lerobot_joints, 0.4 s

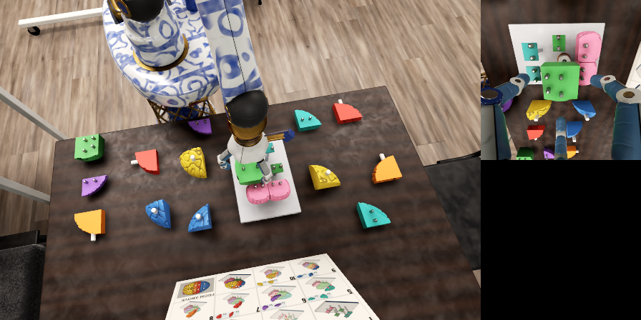R joints -28 31 -20 115 18 36 42, 469 83 913, 1 1 -100, 70 -72 0, 101, tips 0 -62 146, 51 30 146, -47 28 146. Torso joints 572. Base. Camera 707 -30 1566, -36 14 -92, 43 90 -3
{"j1.pos": -27.7, "j2.pos": 30.8, "j3.pos": -19.9, "j4.pos": 115.3, "j5.pos": 18.1, "j6.pos": 36.1, "j7.pos": 41.7, "grip.pos": 71, "thumb_x.pos": 0.0, "thumb_y.pos": -62.0, "thumb_z.pos": 146.4, "index_x.pos": 50.8, "index_y.pos": 30.0, "index_z.pos": 146.3, "middle_x.pos": -47.5, "middle_y.pos": 27.6, "middle_z.pos": 146.5, "t1.pos": 571.7, "forward.pos": 0.0, "left.pos": 0.0, "turn_left.pos": 0.0}

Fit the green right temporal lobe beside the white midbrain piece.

{"j1.pos": -27.7, "j2.pos": 23.1, "j3.pos": -27.8, "j4.pos": 122.9, "j5.pos": 17.9, "j6.pos": 37.4, "j7.pos": 52.4, "grip.pos": 66, "thumb_x.pos": 0.0, "thumb_y.pos": -54.8, "thumb_z.pos": 146.6, "index_x.pos": 47.8, "index_y.pos": 27.8, "index_z.pos": 146.5, "middle_x.pos": -47.8, "middle_y.pos": 27.8, "middle_z.pos": 146.5, "t1.pos": 571.7, "forward.pos": 0.0, "left.pos": -0.2, "turn_left.pos": 0.0}
